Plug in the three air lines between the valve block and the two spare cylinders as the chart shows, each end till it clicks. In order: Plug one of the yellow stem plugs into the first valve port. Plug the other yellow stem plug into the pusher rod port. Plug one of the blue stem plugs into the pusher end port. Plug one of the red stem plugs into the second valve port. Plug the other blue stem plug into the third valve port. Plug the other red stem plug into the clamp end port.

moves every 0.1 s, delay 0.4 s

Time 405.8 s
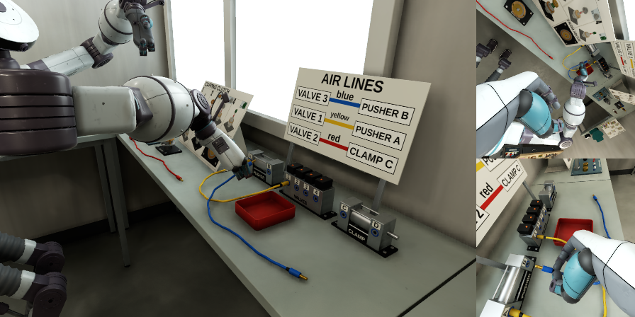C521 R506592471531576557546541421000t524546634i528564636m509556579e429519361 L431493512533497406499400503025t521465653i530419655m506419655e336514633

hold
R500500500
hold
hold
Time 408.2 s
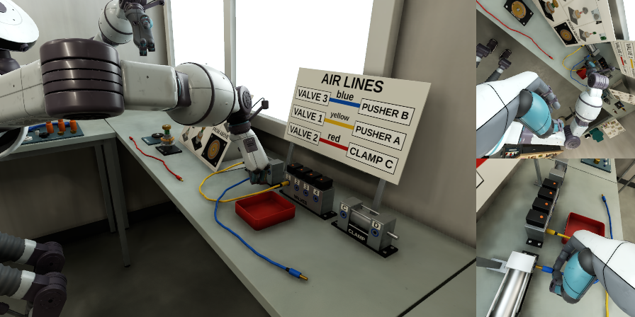C521 R515599475501588547537544418000t524546634i528564636m509556579e440512380 L431493512533497406499400503025t521465653i530419655m506419655e336514633

hold
hold
R504500503
R507500505
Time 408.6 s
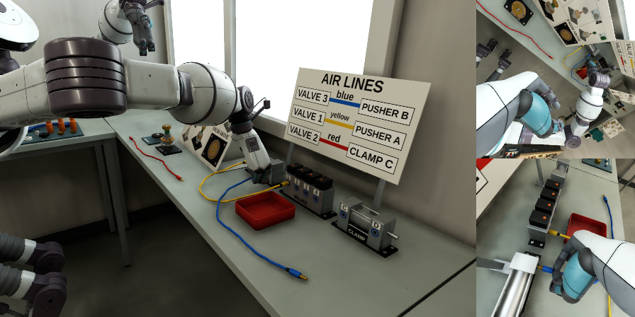C521 R516599475501588547537544418000t524546634i528564636m509556579e441512381 L431493512533497406499400503025t521465653i530419655m506419655e336514633

R508500506
R509501505
R511500506
R512500507
R511500507
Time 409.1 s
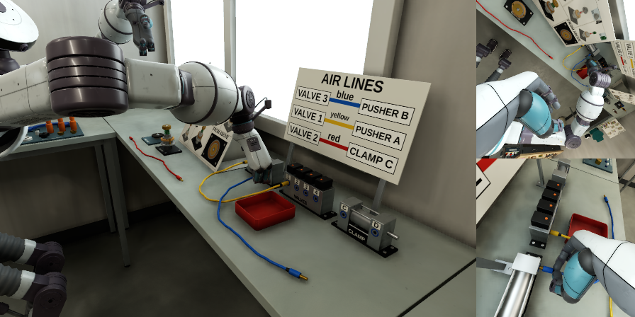C521 R517598476501588547537544418000t524546634i528564636m509556579e442511382 L431493511533497406499400503025t521465653i530419655m506419655e336514633

R509501505
hold
hold
R506502503e502503502
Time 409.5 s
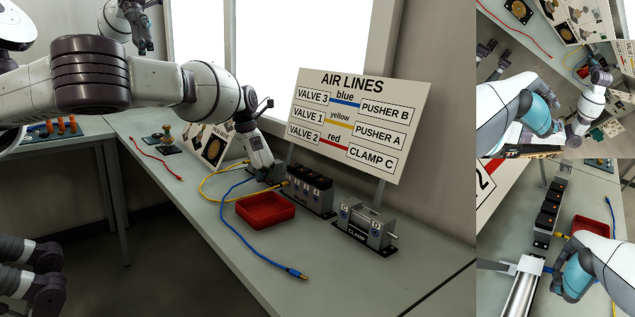C521 R519598477501588547537544418000t523546634i528565636m509556579e443511385 L430493511533497406499400502025t521465653i530419655m506419655e336514633

R504502502t503513492i503488491m500499503
R502502501t501500497i500504497m500498509
R501501501t500490501i498516500m500496509
Rt501487502i498517500m500500509
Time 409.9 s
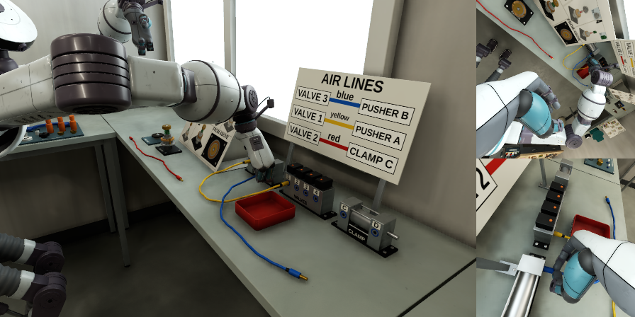C521 R519598477501588547537544418000t523546634i528565636m509556579e443511385 L430493511533497406499400502025t521465653i530419655m506419655e336514633

R500499500t501487503i498514501m500501506
R496490498t501495500i500504500
R491480496t500500499
R486475496499502500500i500499500m500500501
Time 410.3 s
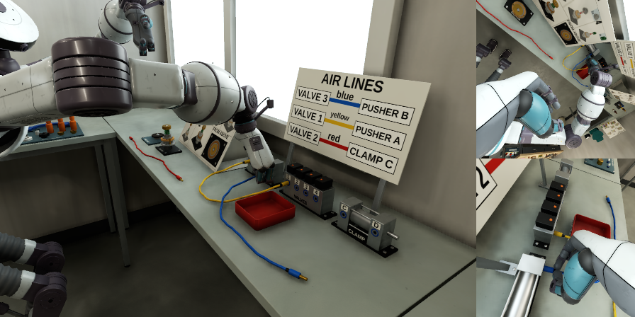C521 R519599477501588547537544418000t523545632i527569634m509554586e443512384 L431493512533497406499400503025t521465653i530419655m506419655e335514633

R480477498498505499500
R469487506495512498500e498492501
R459497514493518497500e503487513
R452503520491523497500e508482526
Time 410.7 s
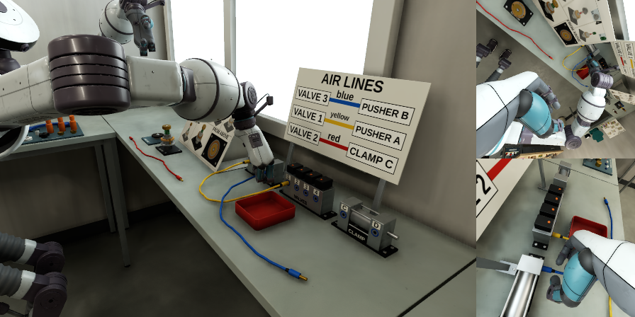C521 R517595477501588547537544418014t524534634i526582635m509554592e441510382 L431494512533497406499400503025t521465653i530419655m506419655e336514633

R448503522490525497500e512481537
R447503523490526498500e513479545
R447502523490526499500e513479551
R448502523489526500500e513483555
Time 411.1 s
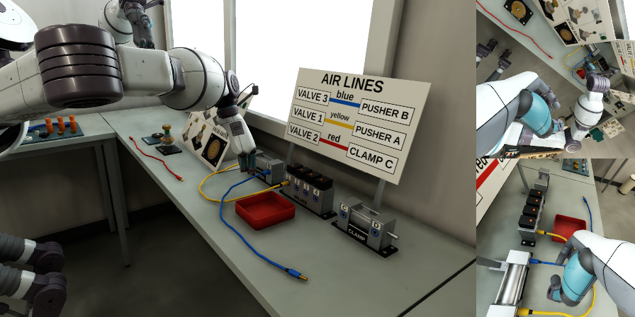C521 R507588477509590543527539412013t524535634i526581635m509554593e440506382 L431493511533497406499400503025t521465653i530419655m506419655e336514633

R448504523489526501500
R449509523489527502500
R449514523490527503500
R451520522491525504500e511508551
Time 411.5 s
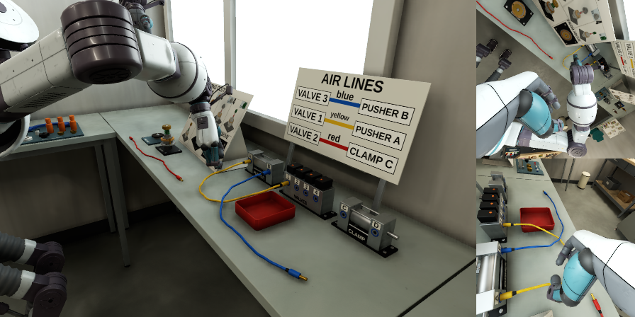C521 R484590485528593522491525404013t524535634i526581635m509554593e444497399 L431493512533497406499400503025t521465653i530419655m506419655e336514633

R455523520491523504500e513520542
R466520516493519503500e513528528
R476515511495513503500e512531513
R487509505498507502500
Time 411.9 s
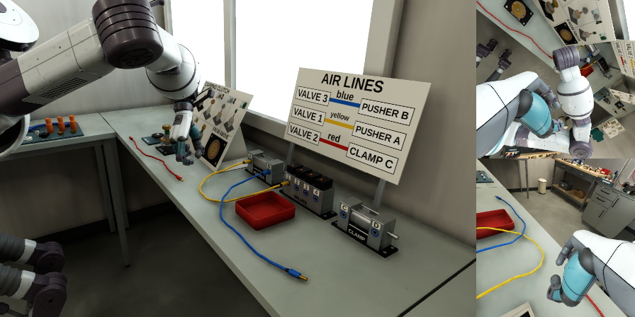C521 R462593493531595496454511412013t524535634i526581635m509554593e448493422 L431493512533497406499400503025t521465653i530419655m506419655e336514633

hold
hold
hold
hold
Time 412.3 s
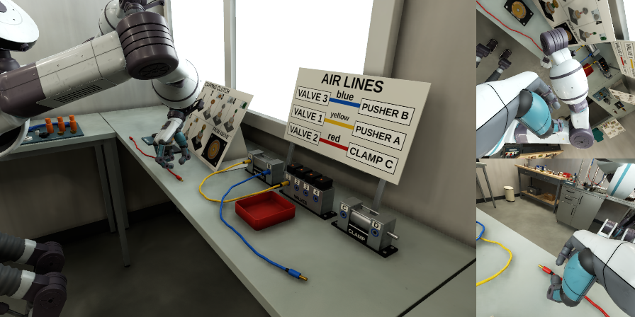C521 R447600498525594478432501427013t524535634i526581635m509554593e453503435 L431494512533497406499400503025t521465653i530419655m506419655e336514633

hold
hold
R500501501
hold
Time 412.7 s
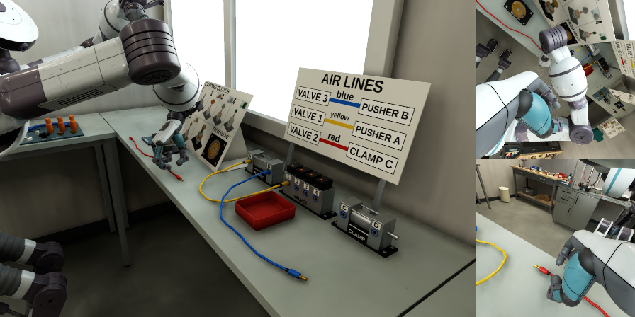C521 R446601499524594477430500428013t524535634i526581635m509554593e453504435 L431493512533497406499400503025t521465653i530419655m506419655e335514633

hold
hold
R502506495500499501500
R503511492
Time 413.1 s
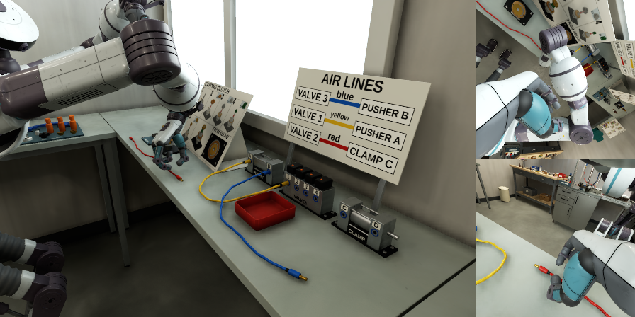C521 R446601499524594477430500428013t524535634i526581635m509554593e453504435 L431493512533497406499400503025t521465653i530419655m506419655e335514633

R503514493501499501500
R502513497501499500500e502508499
R501513498e502508500
R500512499e502507501
Re501504501
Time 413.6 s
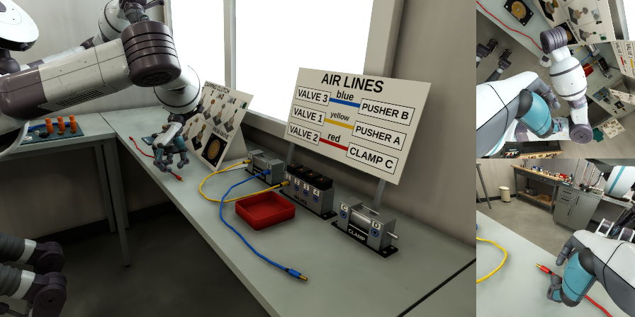C521 R446604497523595477431499428013t524535634i526581635m509554593e454506434 L431493512533497406499400503025t521465653i530419655m506419655e335514633

R500503500
Rt499500500i500499500
Rt500502499i501497499m500500497
Rt500505498i501494498m500499496
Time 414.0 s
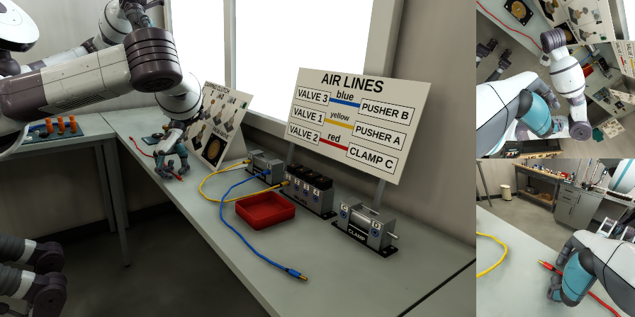C521 R447609496523595478432500427012t524535633i526581635m509554593e454509434 L431494512533497406499400503025t521465653i530419655m506419655e336514633

R500503499t501512496i502488495
Rt501518493i503484492m500500496
R500502499t501516495i503486494m500500496
Rt501511496i502490497m500500496
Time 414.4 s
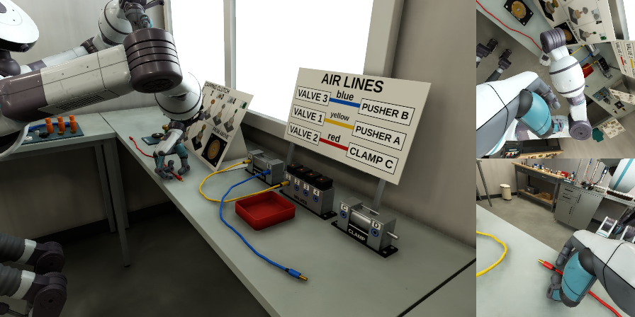C521 R447609497523595479432500427010t525536632i526579634m509554591e454509434 L431493512533497406499400503025t521465653i530419655m506419655e336514633

Rt501507498i501493498m500500496
Rt500509497i500491497m500500496
Rt501512495i501488495m500500496
R501502500t501514494i502486494m500500497
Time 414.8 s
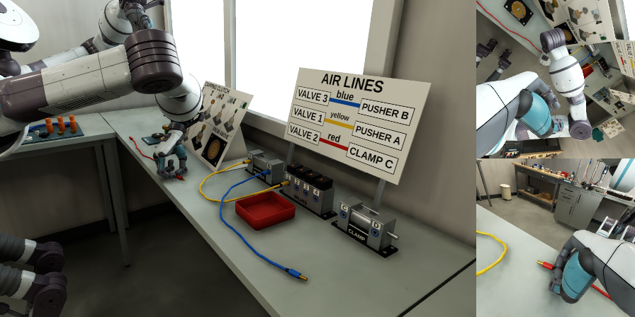C521 R447610496523595478432500427000t526548629i529569630m509554586e455509434 L431493512533497406499400503025t521465653i530419655m506419655e336514633

Rt502515493i503485493m500501497
R501501500t502516492
R501498500i501484492m500502499
R501494500t502517491i503484491m500501499
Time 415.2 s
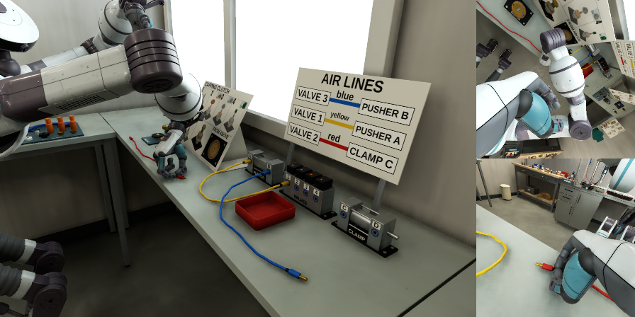C521 R447610496523595478432500427000t525548631i528568633m509554581e454509434 L431493512533497406499400503025t521465653i530419655m506419655e336514633

R500489500t502516492i503485492
R499485500t501513494i502488494m500501499
R499482500t501509496i502491496m500501498e498494496
R500481500t500508496i500492496m500500499
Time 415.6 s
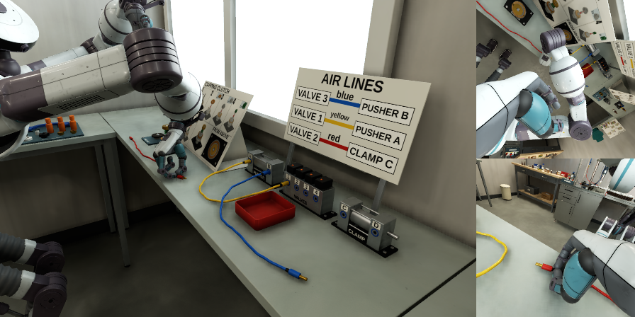C521 R447609496523595478432500427000t525548632i528567634m509555579e454509434 L431494512533497406499400503025t521465653i530419655m506419655e336514633

R501488500
Rt499509495i499492495m500500501
R500500500499500500500m500500501
Ri501491495
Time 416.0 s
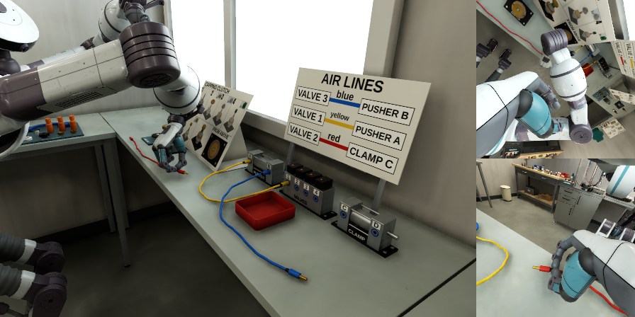C521 R447602496523595478432500427000t527548633i532567635m509557577e453506433 L431493512533497406499400503025t521465653i530419655m506419655e336514633

hold
hold
hold
R502499500
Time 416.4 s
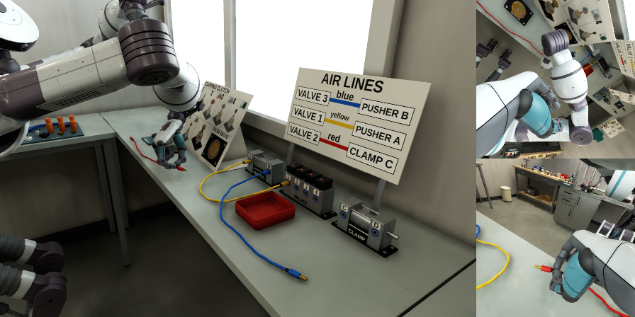C521 R447600496523595478432500427000t525548633i528567635m509556578e453504432 L431493512533497406499400503025t521465653i530419655m506419655e336514633

R512496498498499498500
R524492494496499495500
R539487490494498492500
R550483487492497490500t501510495i502490495e497491503
